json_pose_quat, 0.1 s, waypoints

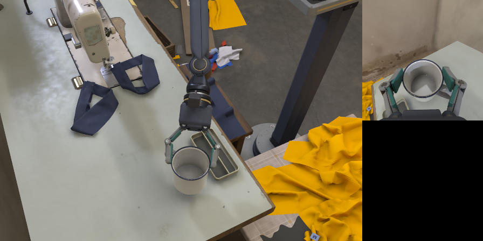R 671 314 122, 49 77 -40, 84 -54 0, 86. Camera 881 671 812, -28 -54 -79, -90 44 1
{"arm": {"position": [0.671, 0.314, 0.122], "rotation": [0.262, -0.735, -0.402, -0.479], "gripper": 0.086}}

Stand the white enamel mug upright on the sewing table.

{"arm": {"position": [0.659, 0.312, 0.122], "rotation": [0.270, -0.728, -0.414, -0.475], "gripper": 0.077}}
